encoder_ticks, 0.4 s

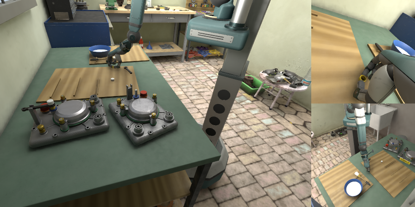R joints -23 64 106 -29 24, 555 237 805, -2 26 -97, 100 6 0, 4, tips 18 32 106, 18 59 108, 6 43 73. Torso joints 747. Base. Camera -133 946 1251, 38 -71 -59, -86 -50 6
1790,2776,3255,1716,2321,4,18,32,106,18,59,108,6,43,73,747,0,0,2048

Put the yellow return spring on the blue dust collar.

1790,2742,3276,1729,2321,0,18,36,104,19,54,106,6,44,69,747,0,0,2048
